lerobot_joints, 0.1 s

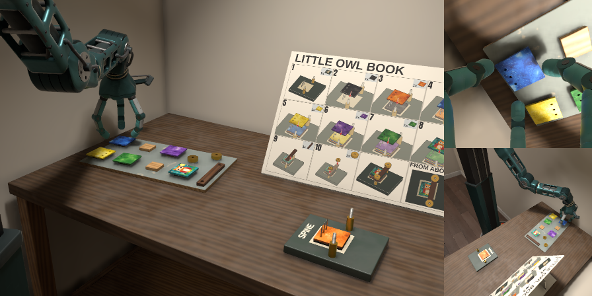R joints 1 35 60 12 -56 161, 637 15 899, 0 1 -100, -97 -26 0, 63, tips 0 -40 153, 34 20 152, -35 20 152. Torso joints 767. Base. Camera -461 -374 1330, 92 10 -39, 12 -99 2
{"j1.pos": 0.5, "j2.pos": 35.2, "j3.pos": 59.6, "j4.pos": 12.2, "j5.pos": -56.5, "j6.pos": 161.4, "grip.pos": 43, "thumb_x.pos": 0.0, "thumb_y.pos": -39.9, "thumb_z.pos": 152.8, "index_x.pos": 34.5, "index_y.pos": 19.9, "index_z.pos": 152.4, "middle_x.pos": -34.6, "middle_y.pos": 20.0, "middle_z.pos": 152.3, "t1.pos": 766.9, "forward.pos": 0.0, "left.pos": 0.0, "turn_left.pos": 0.0}

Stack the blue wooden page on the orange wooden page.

{"j1.pos": 0.6, "j2.pos": 35.1, "j3.pos": 58.2, "j4.pos": 12.5, "j5.pos": -55.0, "j6.pos": 160.9, "grip.pos": 44, "thumb_x.pos": 0.0, "thumb_y.pos": -40.9, "thumb_z.pos": 152.8, "index_x.pos": 35.5, "index_y.pos": 20.9, "index_z.pos": 152.4, "middle_x.pos": -35.6, "middle_y.pos": 21.0, "middle_z.pos": 152.3, "t1.pos": 766.8, "forward.pos": -0.1, "left.pos": 0.0, "turn_left.pos": 0.0}
